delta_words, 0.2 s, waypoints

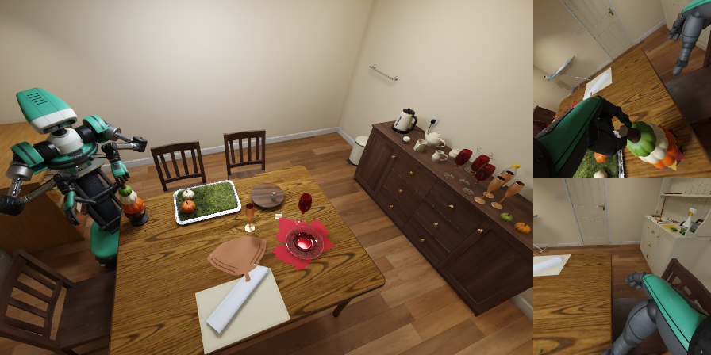R -928 1079 833, 58 82 -3, -5 0 -100, 96, tips 15 -23 117, 21 117 118, 4 117 119, -13 118 115, -28 115 95. L -822 1055 1041, 0 100 0, -55 0 84, 2, tips 5 -33 124, 27 -56 126, 7 -44 69, -10 -41 62, -21 -41 56. Base. Camera 1414, 3 68 73, 100 -5 0

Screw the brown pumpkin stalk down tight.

R right 0t500499499i500500500m500500500r500500500l500500500 L right 0 open 9t503508500i497494499m500500499r500500498l500500500 B500500500
